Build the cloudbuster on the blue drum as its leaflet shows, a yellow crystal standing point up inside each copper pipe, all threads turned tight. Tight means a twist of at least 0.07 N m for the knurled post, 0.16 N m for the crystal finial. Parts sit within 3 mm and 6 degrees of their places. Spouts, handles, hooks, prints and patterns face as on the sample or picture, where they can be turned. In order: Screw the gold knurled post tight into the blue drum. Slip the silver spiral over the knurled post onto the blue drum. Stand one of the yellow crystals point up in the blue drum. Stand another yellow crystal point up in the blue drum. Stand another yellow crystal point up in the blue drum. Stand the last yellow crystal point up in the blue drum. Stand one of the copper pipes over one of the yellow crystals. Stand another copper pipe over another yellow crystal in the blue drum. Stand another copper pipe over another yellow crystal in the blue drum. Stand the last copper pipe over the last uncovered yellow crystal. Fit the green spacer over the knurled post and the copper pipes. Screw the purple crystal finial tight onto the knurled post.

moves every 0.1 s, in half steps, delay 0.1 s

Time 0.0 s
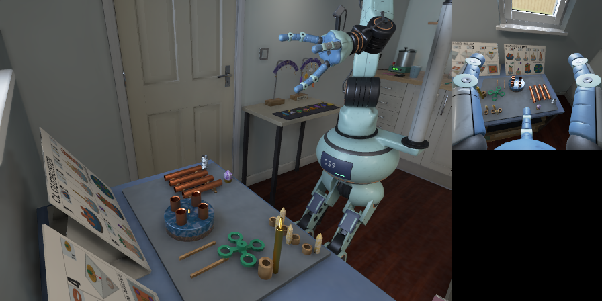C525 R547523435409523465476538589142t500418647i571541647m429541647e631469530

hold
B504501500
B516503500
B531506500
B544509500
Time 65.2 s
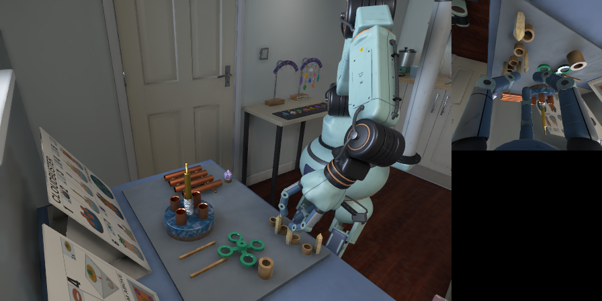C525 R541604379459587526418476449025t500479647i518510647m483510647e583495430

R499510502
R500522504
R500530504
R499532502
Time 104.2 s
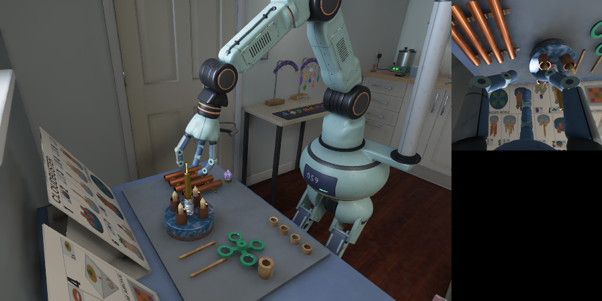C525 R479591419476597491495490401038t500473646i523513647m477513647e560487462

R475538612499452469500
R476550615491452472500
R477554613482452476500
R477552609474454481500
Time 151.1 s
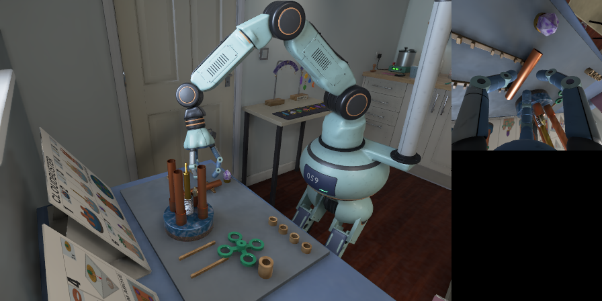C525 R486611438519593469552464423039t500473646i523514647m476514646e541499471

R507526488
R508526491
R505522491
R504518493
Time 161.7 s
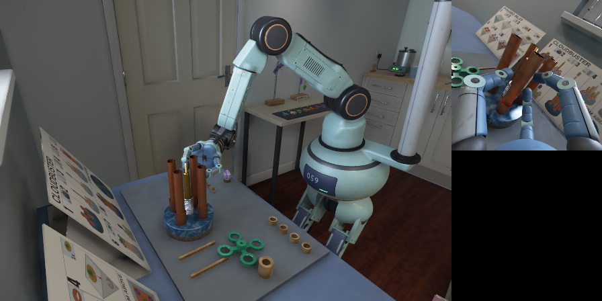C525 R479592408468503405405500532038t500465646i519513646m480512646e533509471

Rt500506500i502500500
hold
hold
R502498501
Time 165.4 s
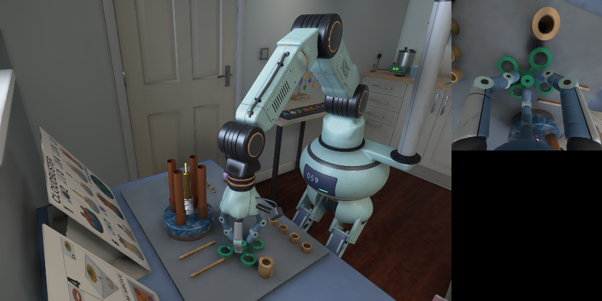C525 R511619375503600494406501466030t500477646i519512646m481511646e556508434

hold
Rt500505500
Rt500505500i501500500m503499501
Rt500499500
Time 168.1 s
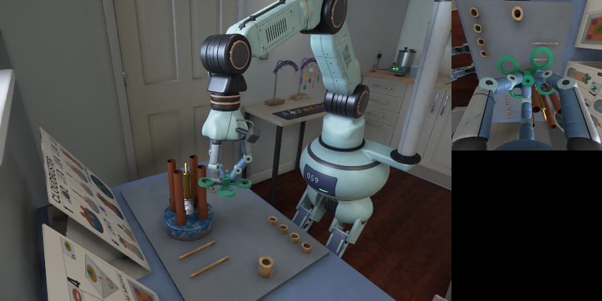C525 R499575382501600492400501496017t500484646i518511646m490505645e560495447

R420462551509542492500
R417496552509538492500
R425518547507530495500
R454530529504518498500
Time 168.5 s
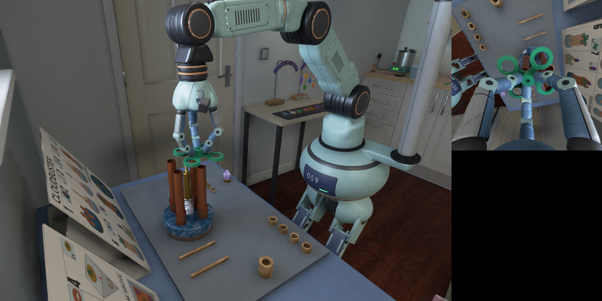C525 R483566393505600496404506526016t500484646i518511646m490505645e550503448

R482530511
R499518502t500505498i491494496m506498497
hold
hold
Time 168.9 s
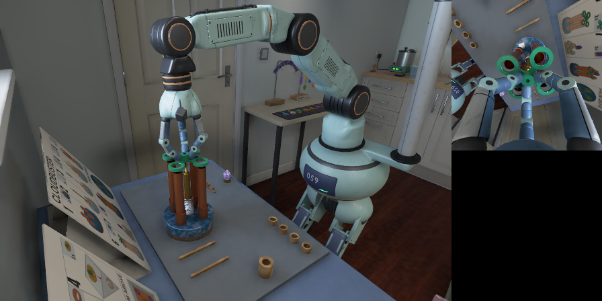C525 R477571397506600497406507533016t500484646i518511646m490505645e545507448

Rt500506497
hold
hold
R500502500
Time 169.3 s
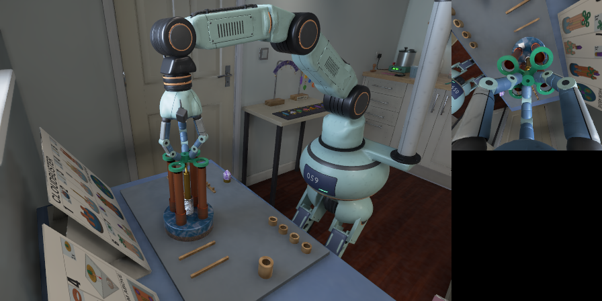C525 R477571397506600497406507533017t500483646i518511646m490505645e545507448

R501506503501498498500
R501508503
R501510503
R499510502
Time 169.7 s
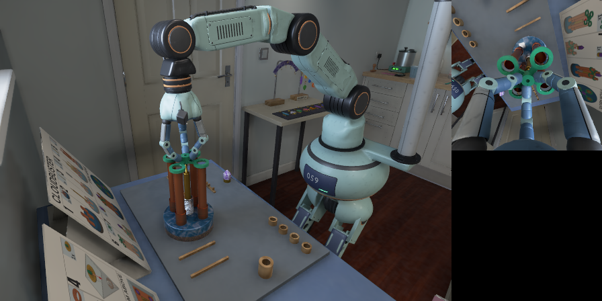C525 R477573397507600498406507532017t500483646i518511646m490505645e545507448

R500510500
R500512500
R500512500
R500510500
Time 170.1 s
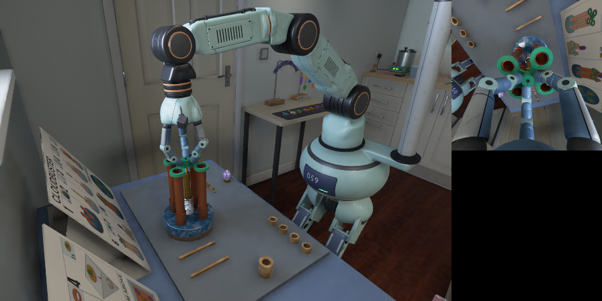C525 R477575397507600498406507532017t500483646i518511646m490505645e545507448

R500510500
R500510500
R500510500
R500510500
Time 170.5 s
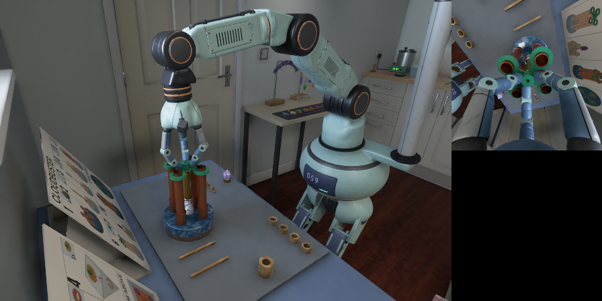C525 R477578397507600498406507532017t500483646i518511646m490505645e545508448

R500510500
R500510500
R500510500
R500508500
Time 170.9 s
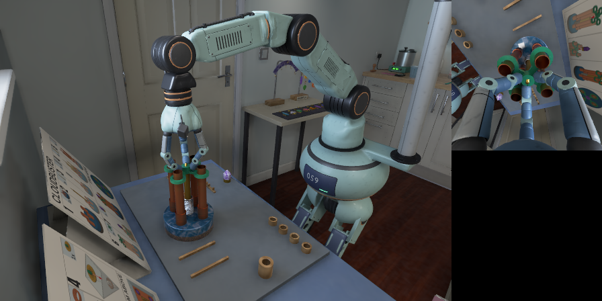C525 R477580397507600498406507532017t500483646i518511646m490505645e545508448

R500504500
R500500500i489494495m508497496
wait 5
Rt500503498i495497497m504499498
Rt500501500i499500500m501500500
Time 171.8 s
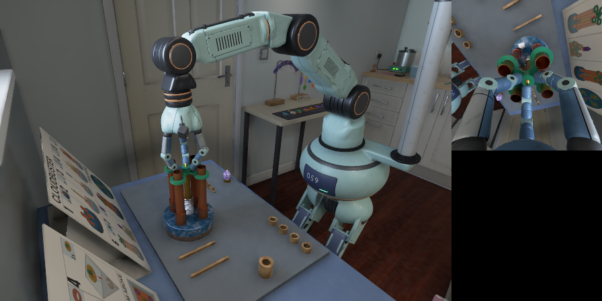C525 R477580397507600498406507532017t500483646i518511646m490505645e545508448

Rt500498500i502501500m498501500
hold
hold
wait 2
R500482500
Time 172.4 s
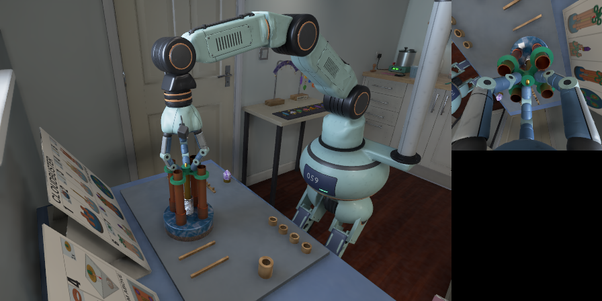C525 R477580397507600498406507532021t500481646i520512646m488506645e545508448

R501462503500498500500t500495500i504502500m493504501
R508454514499486502500i503501500m492505501
R514458529498472503500t500495500i501500500m492505501
R522470550495454504500m495504501
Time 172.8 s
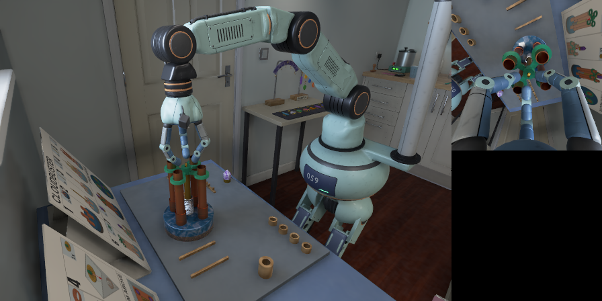C525 R478574398506600498404507528028t500478646i522513646m484509645e546505449

R530486568496438507500
R536506578495428509500t500499501
R538522582498422508500
R538538582500422507500
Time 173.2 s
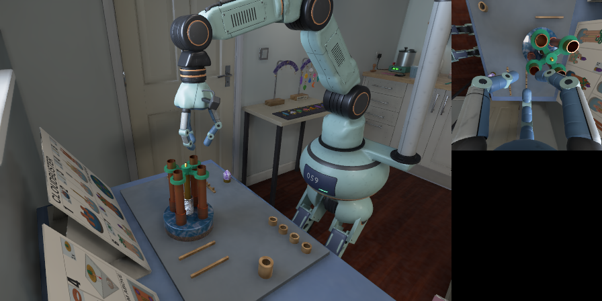C525 R484571412502600496401502485033t500475646i521513646m479512646e556491459

R538550582501422505500
R538562582504422505500
R537572584504422505500
R537578581505424503500i501500501
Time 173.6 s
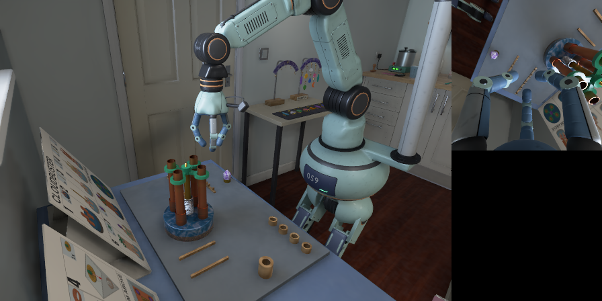C525 R492581430500600496426497433034t500475647i521512646m479512646e564482467

R537580576506428501500
R534580570504434500500
R528576560504444500500
R518560538503466499500
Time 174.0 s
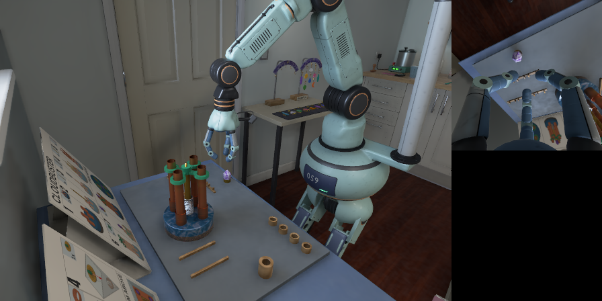C525 R500598447499600498472498404034t500475647i522513647m479512646e565481471

R507542516503484499500
R501522503
hold
hold
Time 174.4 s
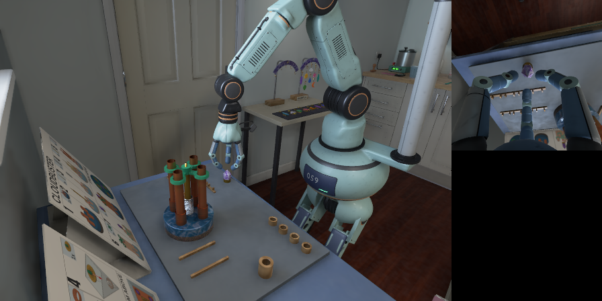C525 R503608452500600500488500401034t500475647i522513647m479512646e561483471

hold
hold
R501512498
R499526497500502500500
R499534497
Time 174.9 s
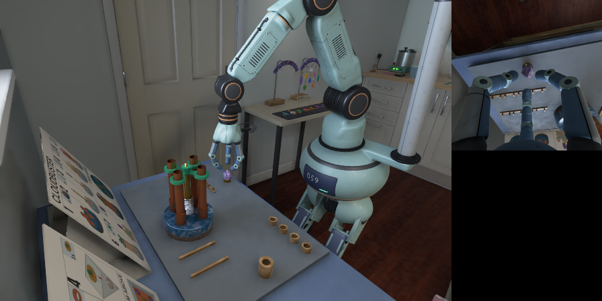C525 R503609452500600500488500401034t500475647i522513647m479512646e561484470

R499534497
R500530500
R500524500
R502514501
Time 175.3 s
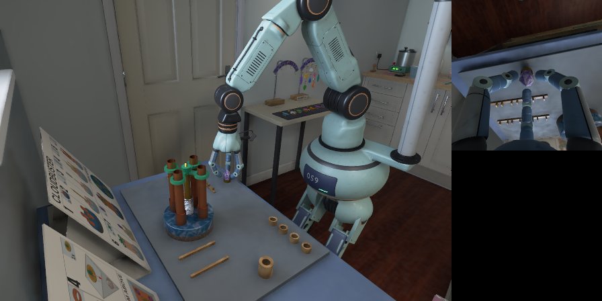C525 R502616451500600500487500401034t500475647i522513647m479512646e556487469

hold
hold
R500500500t500506500i495497500m503498501
hold
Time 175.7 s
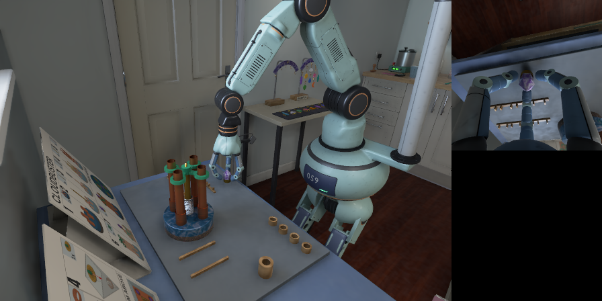C525 R503618452500600500487500401034t500475647i522513647m479512646e555487468

Rt500506499i494497499m504498500
Rt500506500i494497500m505497500
Rt500505500i495497500m505497500
Rt500500499i499500500
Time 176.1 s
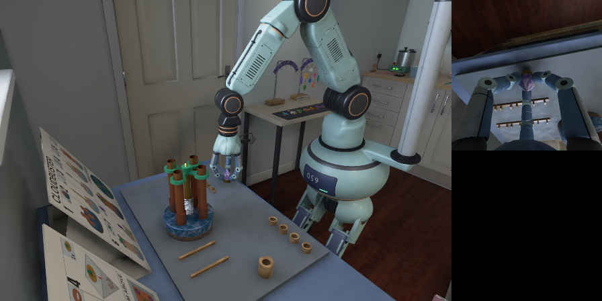C525 R503618452500600500487500401022t500482647i516510647m483510647e555488468

Rt500499499
Rt500508497i490494495m508495496
Rt500515495i483490491m514492492
Rt500514494i483490491m514492491
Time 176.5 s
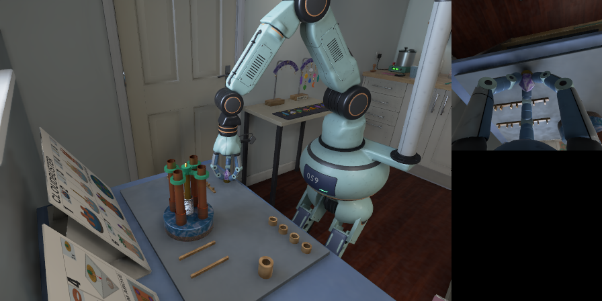C525 R503618452500600500487500401019t500483647i515509647m486508647e555487468

Rt500513494
Ri485489491
hold
hold
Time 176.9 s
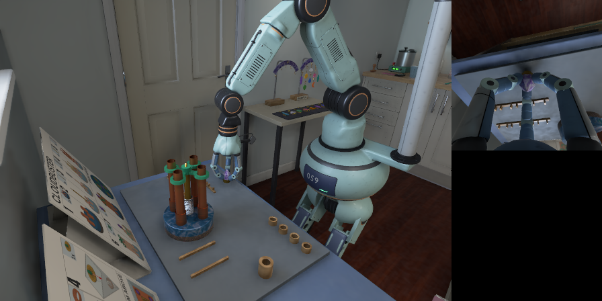C525 R503618452500600500487500401017t500484647i515510647m486508646e555488468

R498480496499496497500
R493458489499488497500
R481440468500464500500
R467428449499440502500i484488491m515491492
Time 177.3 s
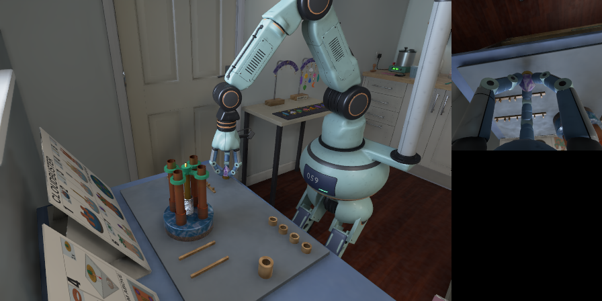C525 R501612450501600500494500400017t500484647i515509647m486508646e557486469

R457420438499428502500t500514493i482487489m516490490
R452418435499426502500t500516492i480486487m518489489
R450416439498426503500i479486487m519489488
R450416439500426504500
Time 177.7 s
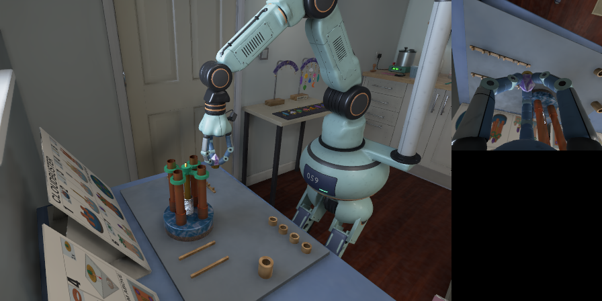C525 R492595436500600499546499411017t500484647i515509647m486508646e560485467

R451416437500426504500
R453418434500426504500
R456426431501424505500
R462432425502420504500
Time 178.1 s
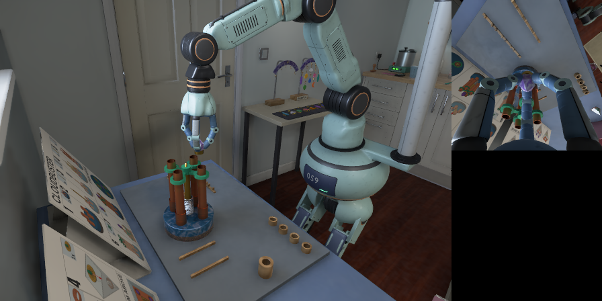C525 R481577422497600498586501450017t500484647i515509647m486508646e557488463

R474446421502418501500
R484460415503420499500
R496480419504426498500
R504500429504436498500
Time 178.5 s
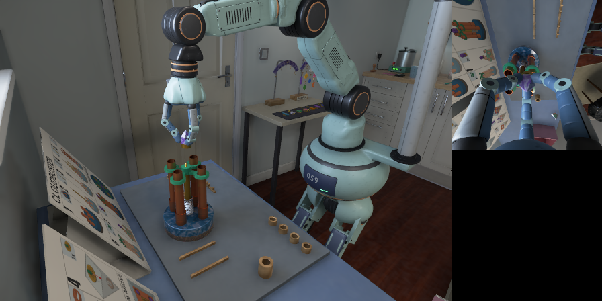C525 R476566405498600499600502508017t500484647i515509647m486508646e551497454

R506516453501458498500
R504524481500484500500
R501518498
hold
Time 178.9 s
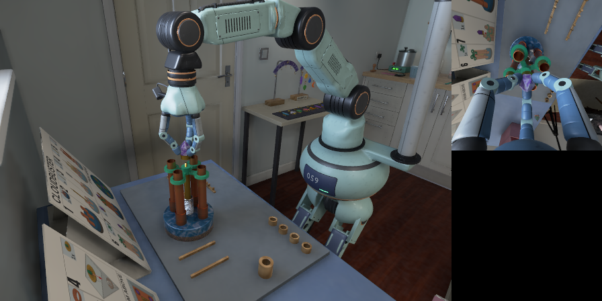C525 R477569397500600500594500533017t500484647i515509647m486508646e548504448

hold
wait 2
R498500499
R499502495499500497500
R499506495
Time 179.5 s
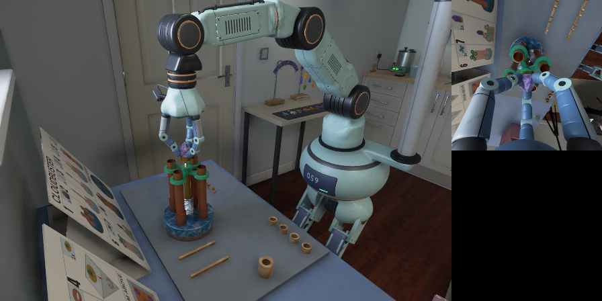C525 R477570396500600500595500532017t500484647i515509647m486508646e548504448

R499510497
R498510499i480485487
R500510500
R500510500
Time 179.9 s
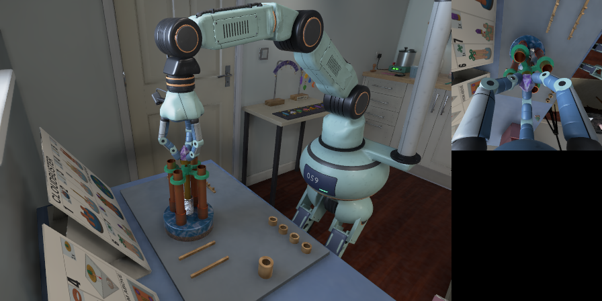C525 R477572396501600500595499532017t500484647i515509647m486508646e547506447

R500510500
R500508500
R500500500
hold
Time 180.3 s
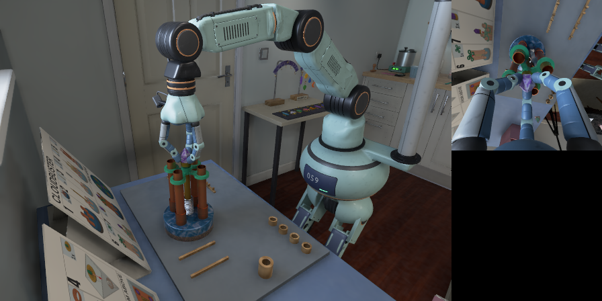C525 R477573396501600500595500532017t500484646i515509647m486509646e547506447

hold
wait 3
R498500499500544500500
R498500499500590500500
R498500499500608500500
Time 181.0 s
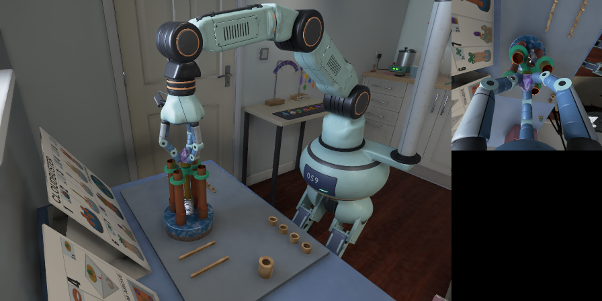C525 R477573396500600500598500520017t500484646i515509647m486509646e547506447

R498500499498610499500
R500500500498610499500
R500500500501608498500t501517492m518488489
R498500499501608498500
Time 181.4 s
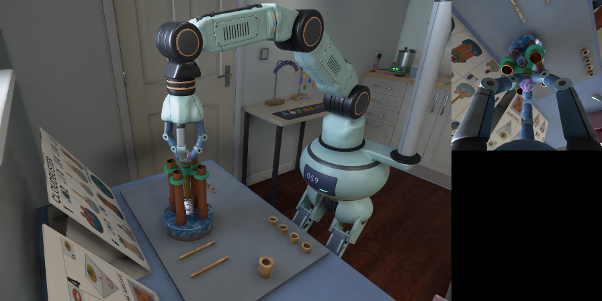C525 R477573396500600499581499442017t500484646i515508647m487509646e547505447

R498500499500610500500
R500500500500610500500
R501500498500610500500
R499500497498610499500
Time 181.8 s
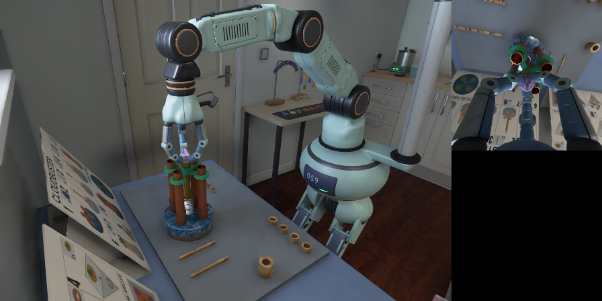C525 R477573396501600500513500401017t500484647i515508647m487509646e547506447

R499500497498610499500
R499500497500610500500t501517491i478487487m517488489
R499500497500608500500
R499500497500610500500
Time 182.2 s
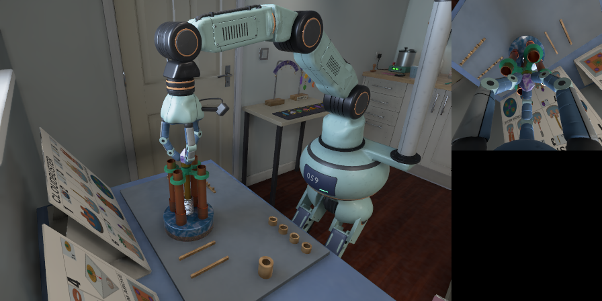C525 R477573396501600500436501423017t500484647i515508647m487508646e547506447

R498500499500610500500
R499500497499610502500
R499500497499610502500
R499500497500610500500
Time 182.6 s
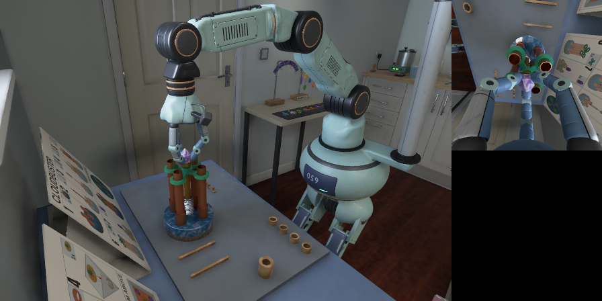C525 R477573396501600500400501494017t500483647i514508647m486507646e547506447

R498500499500610500500
R498500499500610500500
R499500497500610500500
R499500497500608500500
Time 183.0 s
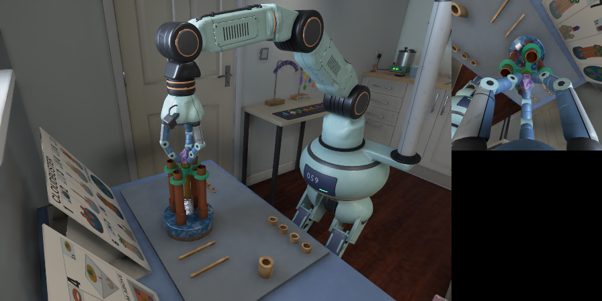C525 R477573396501600500428501569017t500483647i514508647m486507646e547506447

R498500499500608500500
R498500499500610500500
R498500499500610500500t501517491i481486487m519489488
R498500499500610500500
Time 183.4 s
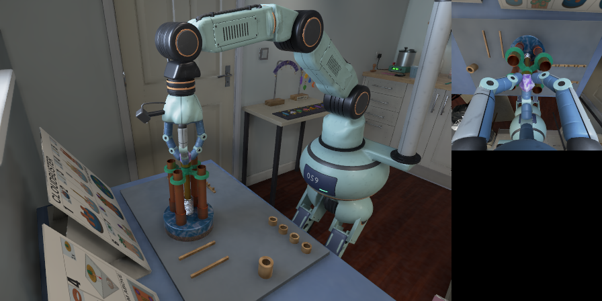C525 R477573396501600500502500600017t500484647i514509647m486508646e547506447

R498500499500602500500t501513494i485489491m514491492
R498500499500564500500t500504498i494496497m505497497
R498500499500522500500t500499500i501500500m499500500
Rt500496500i502501500m497501500
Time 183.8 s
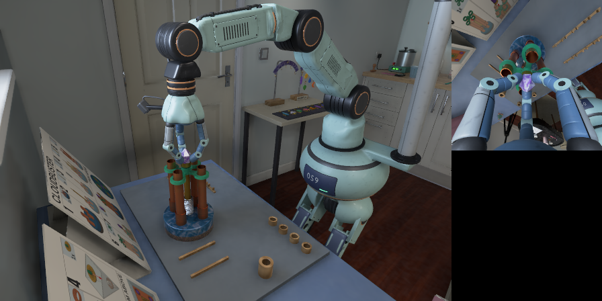C525 R477573396501600499564500577018t500484647i515509647m486508646e547505447

Rt500495500i504502500m496502500
Rt500490500i508504499m492504500
Rt500493500
Rt500496500i504502500m496502500
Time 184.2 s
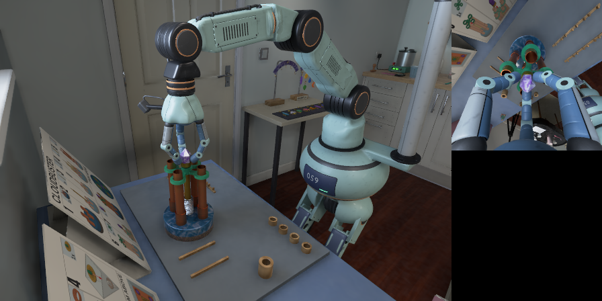C525 R477573396501600499565500576028t500478647i519511647m481511647e547506447

hold
hold
R500500500500492500500
R500500500502456501500
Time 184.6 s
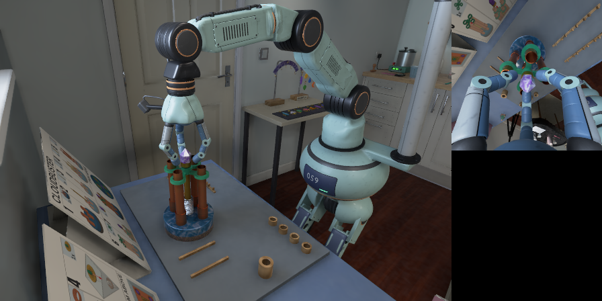C525 R477573396501600499565500576037t500474647i523513647m477513647e547506447

R500500500502416501500
R500500500500396500500
R500500500498394499500
R500500500500394500500
